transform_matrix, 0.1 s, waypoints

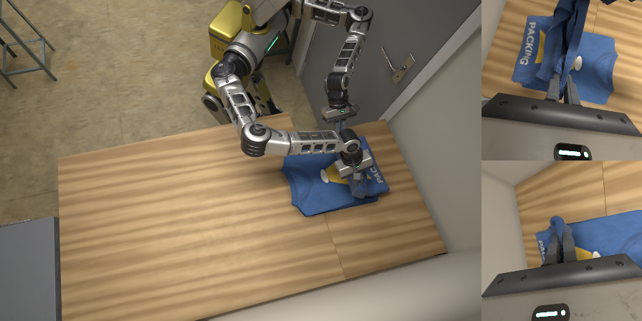R 627 -264 196, 54 -8 -84, -61 -72 -32, 8. L 496 -128 196, 50 -35 -79, -67 -73 -10, 10. Base. Camera 430 -784 1223, -18 33 -93, 85 52 3
right matrix: 0.580 -0.610 0.540 0.627 -0.684 -0.725 -0.084 -0.264 0.443 -0.321 -0.837 0.196; gripper: 0.008
left matrix: 0.544 -0.672 0.502 0.496 -0.585 -0.733 -0.348 -0.128 0.602 -0.105 -0.792 0.196; gripper: 0.010
base: 0.000 0.000 0.000

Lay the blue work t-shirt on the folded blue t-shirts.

right matrix: 0.571 -0.595 0.565 0.612 -0.686 -0.724 -0.068 -0.278 0.450 -0.349 -0.822 0.175; gripper: 0.006
left matrix: 0.531 -0.667 0.523 0.481 -0.594 -0.733 -0.332 -0.142 0.604 -0.135 -0.785 0.174; gripper: 0.005
